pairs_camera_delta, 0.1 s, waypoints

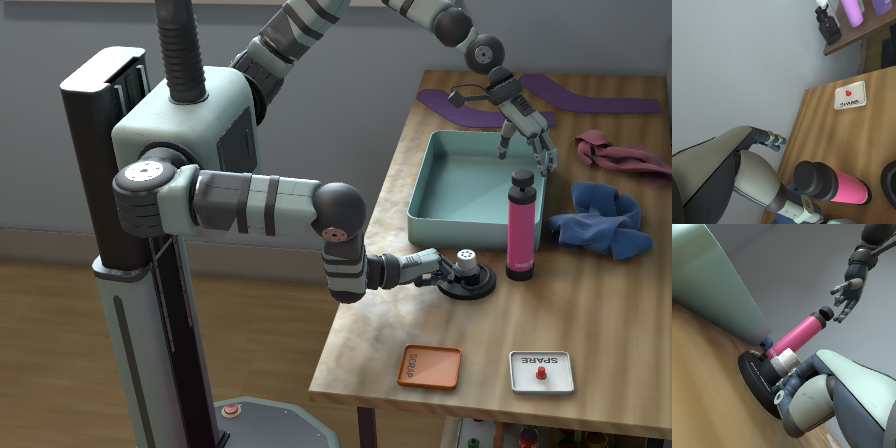R 209 108 1908, 68 54 50, 71 -66 -25, 0, tips 18 37 67, 14 43 105, 5 37 62, -9 34 56. L 333 -110 1805, 8 84 54, -71 -33 62, 81, tips 13 7 104, 20 -87 105, 5 -87 105, -8 -34 56. Base. Camera 1158, -7 -84 -54

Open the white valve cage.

R: position x=+0 y=+6 z=+3 rotation rx=-0.5 ry=+0.1 rz=+1.0 thumb thumb_x=+0 thumb_y=+0 thumb_z=+1 index index_x=+0 index_y=-2 index_z=-2 middle middle_x=+0 middle_y=+0 middle_z=+0 ring ring_x=+0 ring_y=-1 ring_z=+1 | L: position x=-17 y=+2 z=-1 rotation rx=+0.0 ry=+0.0 rz=+0.1 grip=-19 thumb thumb_x=+0 thumb_y=-13 thumb_z=+0 index index_x=+0 index_y=+11 index_z=+1 middle middle_x=+0 middle_y=+11 middle_z=+0 ring ring_x=+0 ring_y=+0 ring_z=+0 | base forward=+0 left=+0 turn_left=+0.0
